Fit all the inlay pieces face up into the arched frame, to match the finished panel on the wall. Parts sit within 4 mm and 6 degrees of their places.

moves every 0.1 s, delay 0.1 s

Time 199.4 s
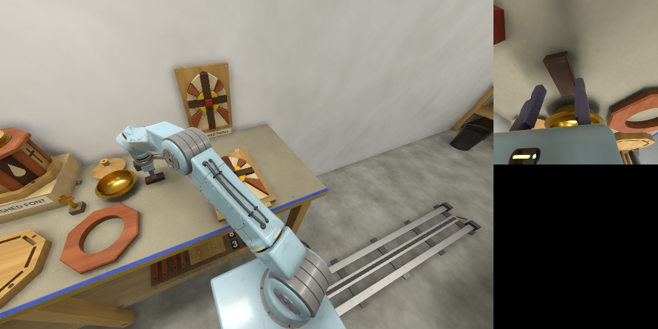C545 R396647374500600499547499411048e461572333 E478545

hold
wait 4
R498502500
R495504499
R494506499
R495508499500499499500
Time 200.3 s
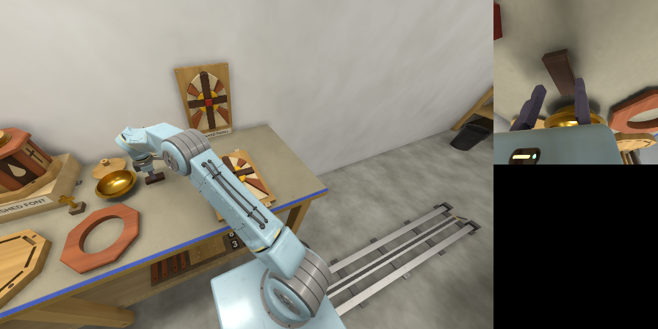C545 R395649374500600499546499411048e460574333 E478545

R497510499
R499510499500500500500
R500506500
R500504501500500500460
R500502500500500500460
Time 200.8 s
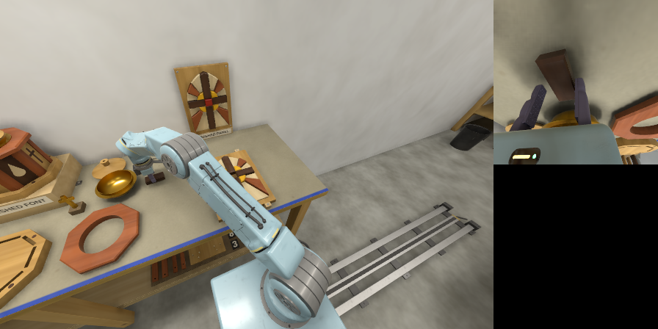C545 R394653374500600499547499412045e459577333 E478545

R500501500500500500460
R500500500500500500465
hold
hold
R500499500
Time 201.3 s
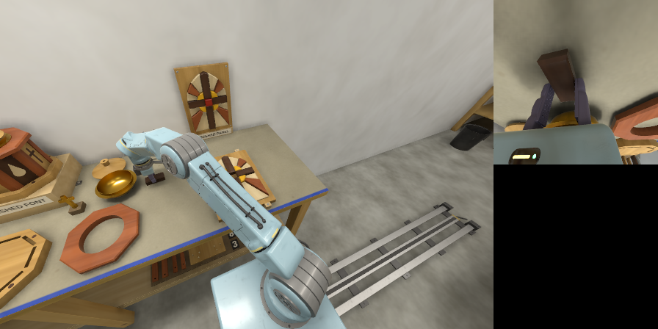C545 R394653374500600499547499412034e459577333 E478545

R500496500
R502491500
R510482499
R521474499500501500500
R536475498
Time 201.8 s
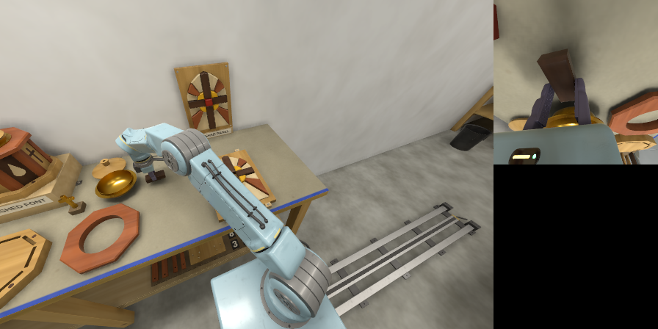C545 R397647374500600499547499412034e461573332 E478545

R550482497500502500500
R560490497500502500500e538457491
R562497496500502500500
R563500496500502500500
R563500497500502500500
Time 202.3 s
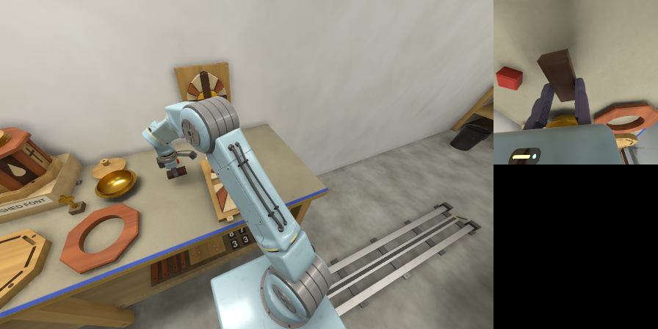C545 R426641372500600499543499410034e479551329 E478545

R563500497500502499500
R562500496500502499500
R559500496500502500500
R556500497500502500500
R542502498
